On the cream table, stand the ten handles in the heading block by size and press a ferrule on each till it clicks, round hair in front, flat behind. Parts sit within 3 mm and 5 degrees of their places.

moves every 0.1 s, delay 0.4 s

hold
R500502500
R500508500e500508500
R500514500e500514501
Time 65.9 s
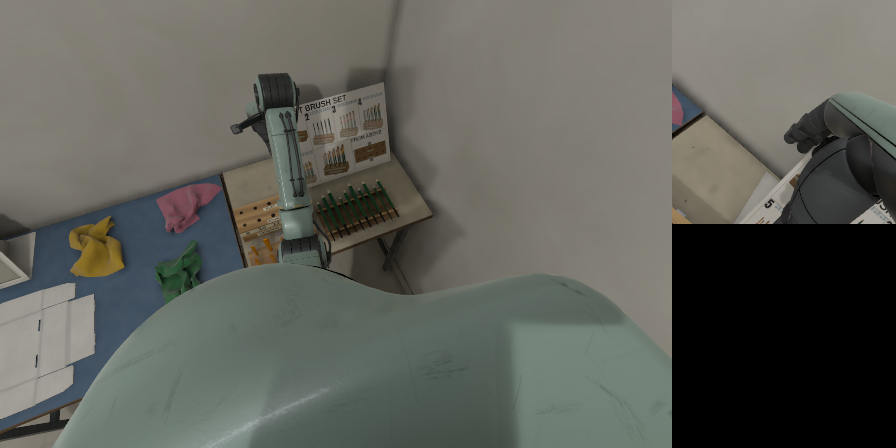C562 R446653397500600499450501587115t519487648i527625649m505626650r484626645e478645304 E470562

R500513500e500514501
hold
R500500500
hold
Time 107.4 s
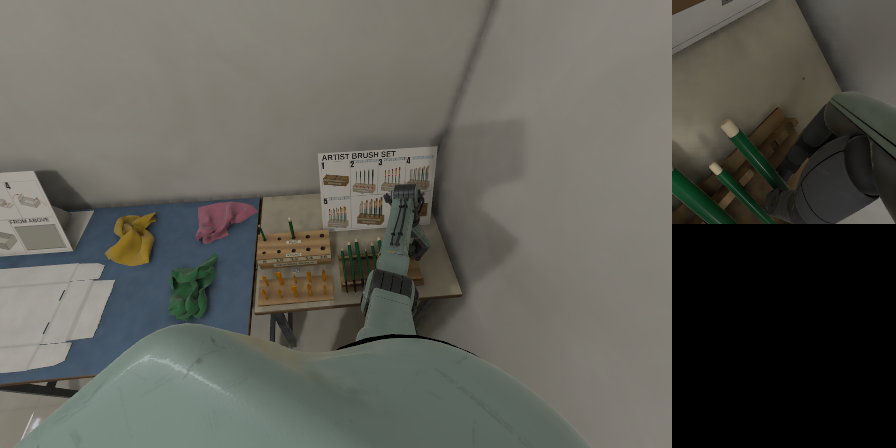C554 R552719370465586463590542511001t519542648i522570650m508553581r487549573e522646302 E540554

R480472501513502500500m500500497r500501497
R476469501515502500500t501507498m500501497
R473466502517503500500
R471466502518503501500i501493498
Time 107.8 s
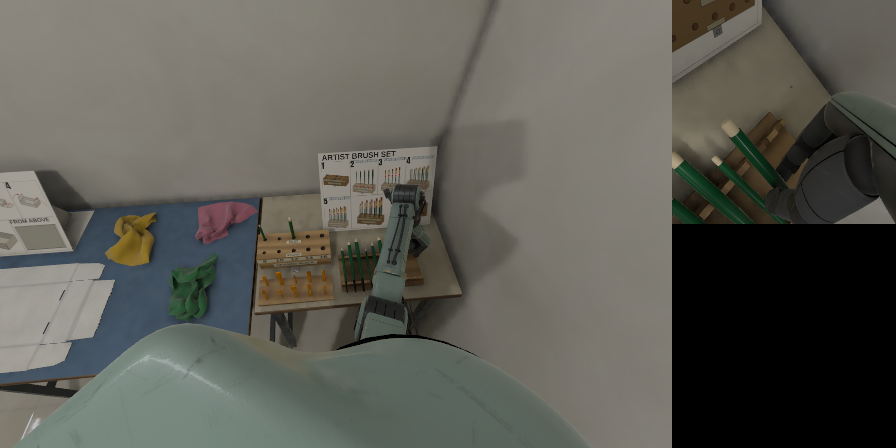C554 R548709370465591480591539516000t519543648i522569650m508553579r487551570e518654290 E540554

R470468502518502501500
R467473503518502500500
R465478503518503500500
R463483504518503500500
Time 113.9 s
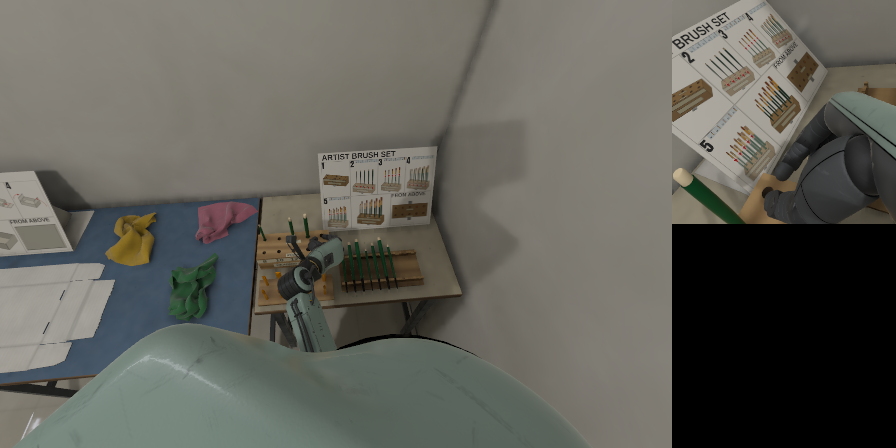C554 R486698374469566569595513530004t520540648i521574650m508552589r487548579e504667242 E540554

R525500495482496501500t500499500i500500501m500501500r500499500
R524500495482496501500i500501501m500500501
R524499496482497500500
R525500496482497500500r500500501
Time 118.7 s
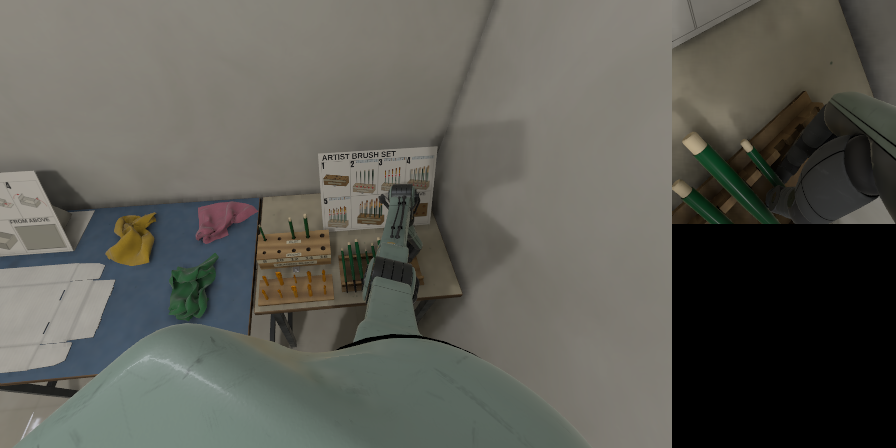C554 R545723369457578454585552508000t519544648i522568650m508552582r487548573e523639309 E540554

R500494500504500499500
R501488499507501499500
R498484497509502499500m500501499r500502499
R495482496509503499500
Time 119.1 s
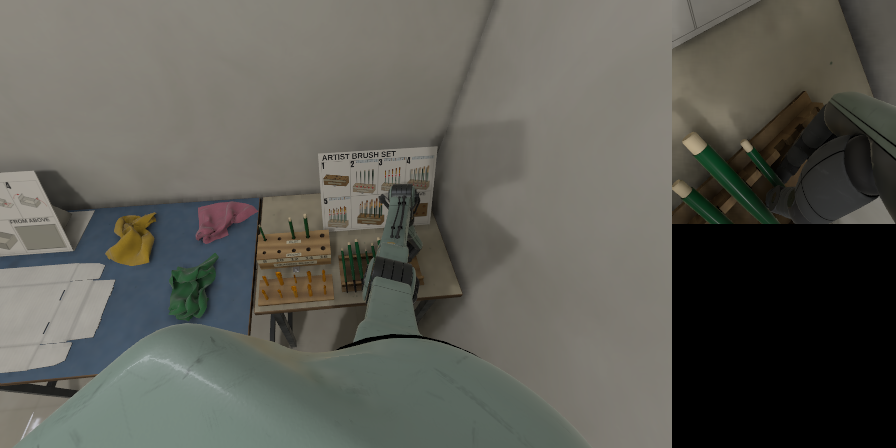C554 R545723369457578454585552508000t519544648i522568650m508552578r487550570e523639309 E540554

R493481495510503499500
R489480495510502499500
R483478493510502500500
R480476492511503500500
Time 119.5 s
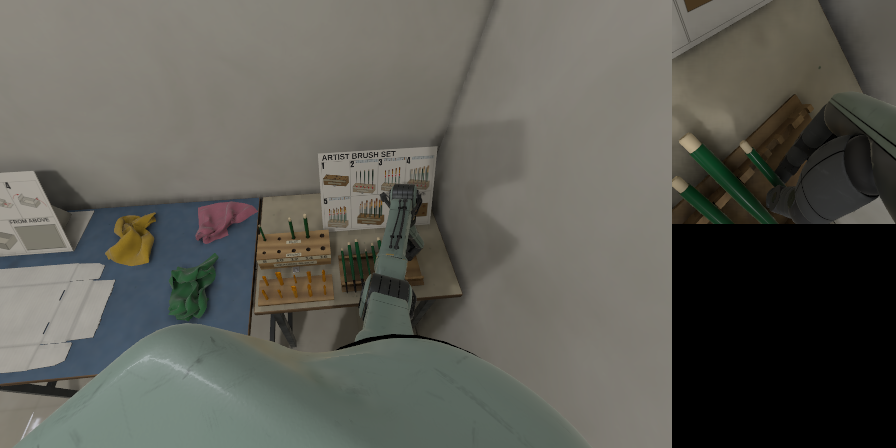C554 R545718369458583464587549512000t519544648i522568650m508554576r487551567e520648298 E540554

R477474490512503499500
R474472490513503499500
R472470489514503499500
R470469489515503499500
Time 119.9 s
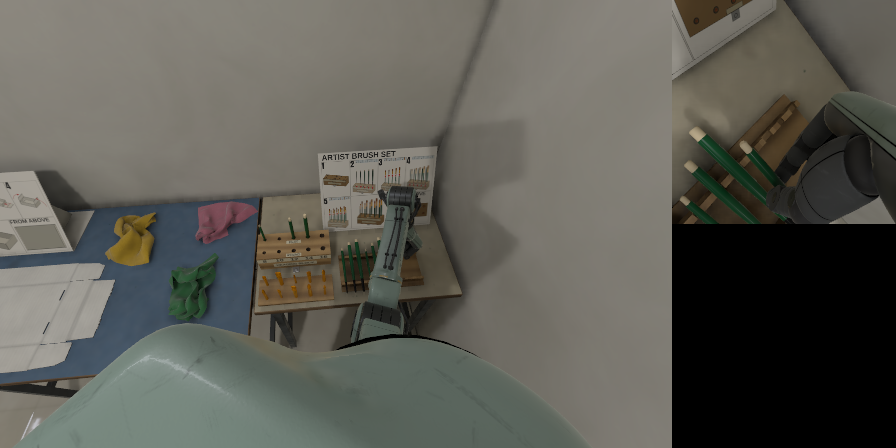C554 R540709367459589480588545516000t519544648i522568650m508554576r487552567e515657285 E540554

R468470490516504499500
R465473492517504499500t502508498
R462476494517504499500
R459480497517504499500
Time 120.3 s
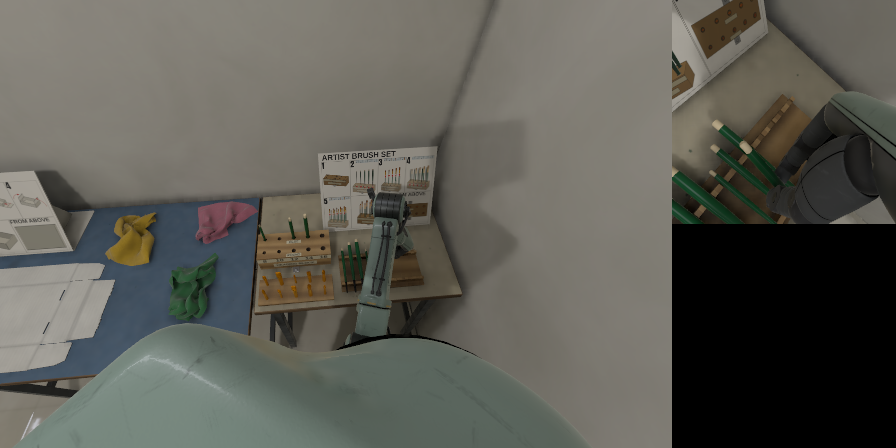C554 R529696364461592501590538520000t519544648i522568650m508554576r487552567e509663271 E540554

R456484499517503499500
R453489501517503499500
R452492503517504499500
R450493504517504499500
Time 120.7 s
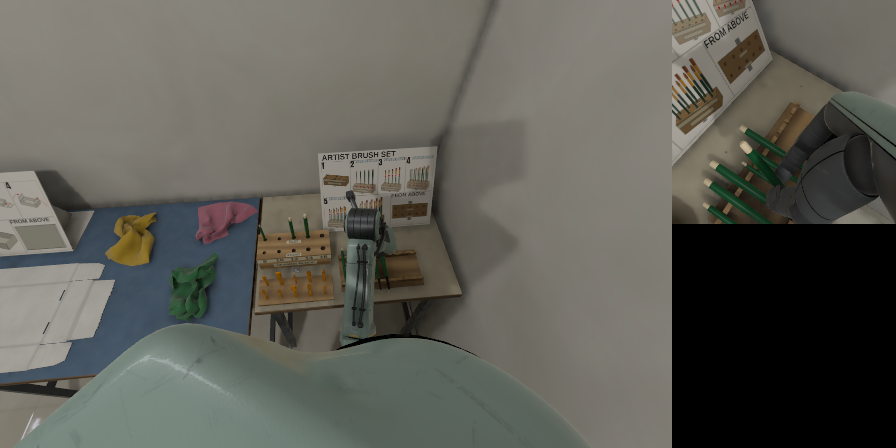C554 R513684362465590528593529523000t519544649i522568650m508554576r487552567e504666257 E540554

R450494504517503499500
R451495505517503499500
R451495505517503499500
R451495505517503499500
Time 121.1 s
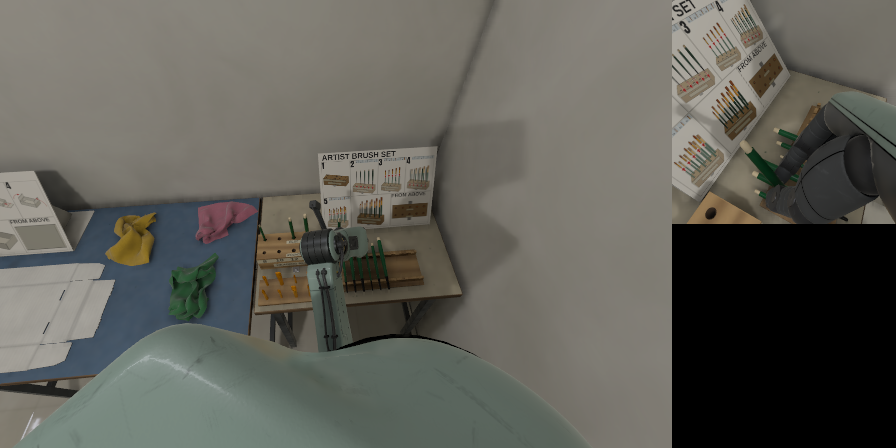C554 R493679364470580551595520523000t519544649i522568650m508554576r487552567e502667248 E540554

R451496506517503499500
R451498510516503499500
R455503517515503499500
R464509526512502499500
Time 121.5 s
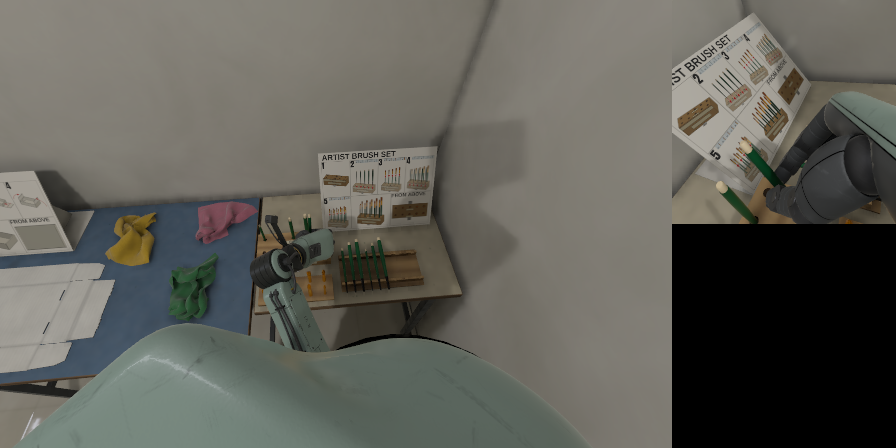C554 R471676367476565572597511522000t519544649i522568650m508554576r487552567e499667248 E540554

R476514529507501500500
R489513523503501501500
R497508515
R501504506
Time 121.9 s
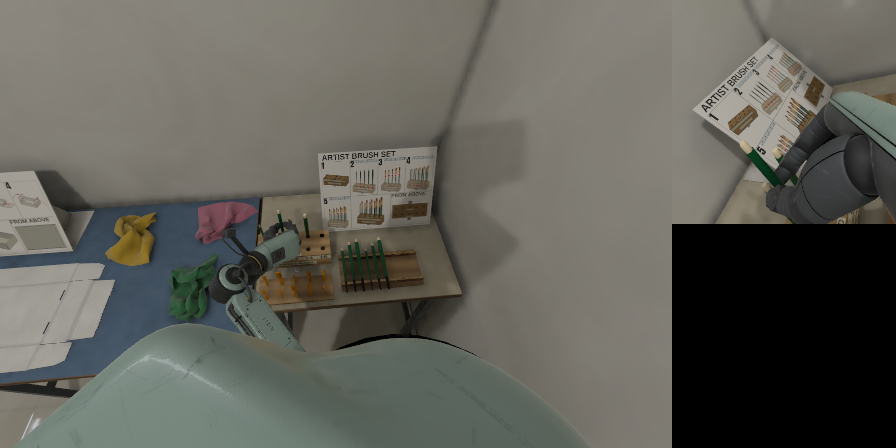C554 R451675373482546587598503519000t519544649i522568650m508554576r487552567e489665256 E540554

hold
hold
hold
R500505501
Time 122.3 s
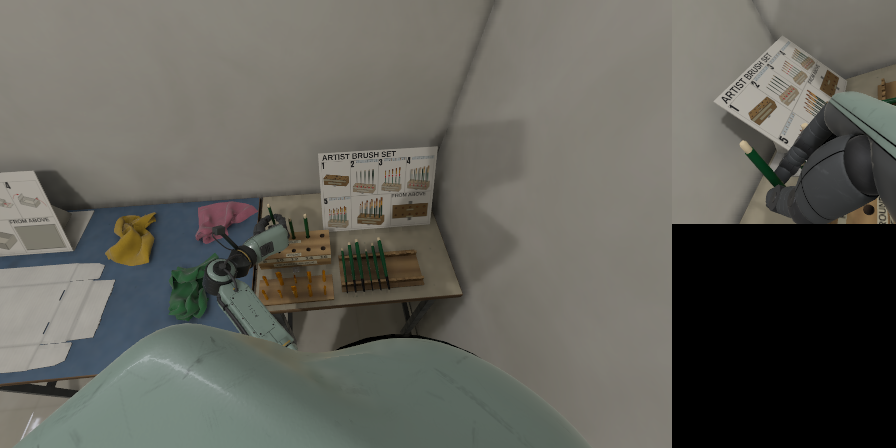C554 R446679382483542589598503517000t519544649i522568650m508554576r487552567e485664261 E540554

R500511501501500500500
R500512500
R499511499
R499509500
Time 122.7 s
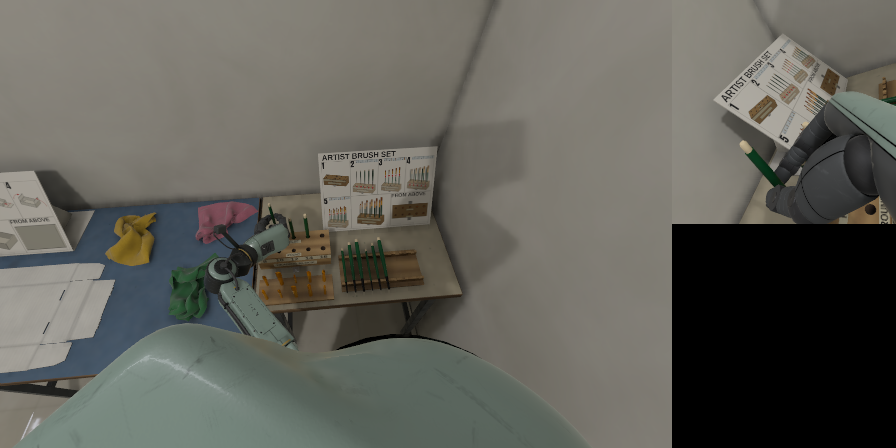C554 R446680382483542589598503518000t519544649i522568650m508554576r487552567e485664261 E540554

R500507500
hold
hold
R500500500t503509497
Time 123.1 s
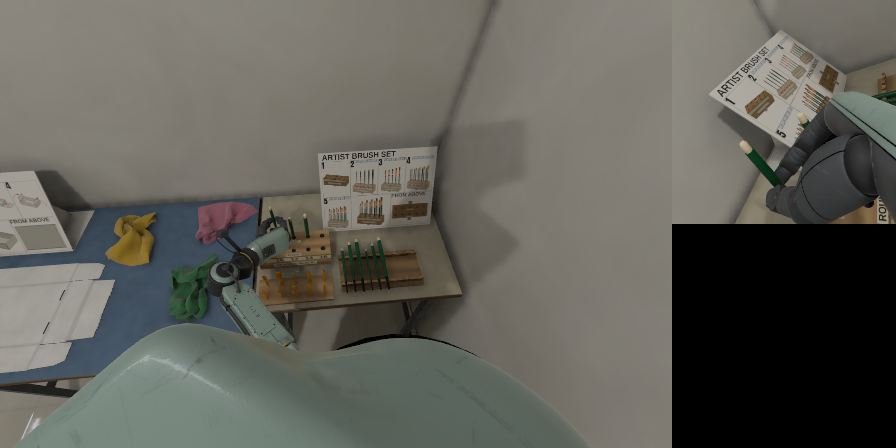C554 R446685382483541589598503518000t519544649i522568650m508554576r487552567e485664261 E540554

hold
R500501500
R500505500
R500512500
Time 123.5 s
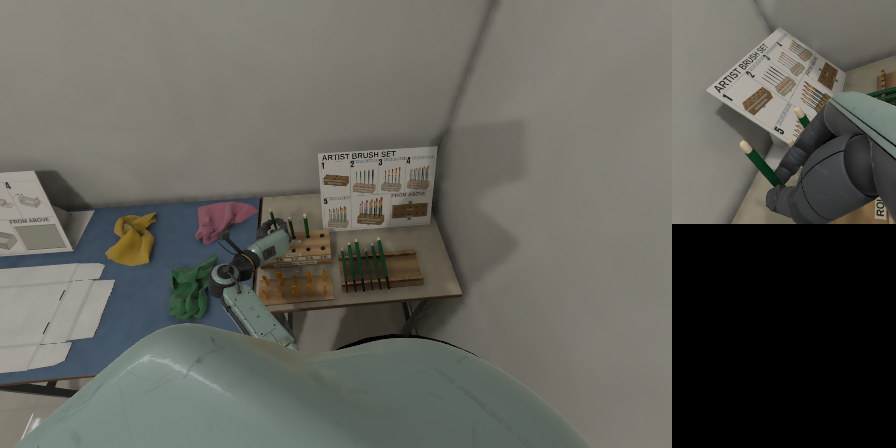C554 R446686382483541589598503518000t519544649i522568650m508554576r487552567e485664261 E540554

R500521500
R500527500
R500526500
R500520500
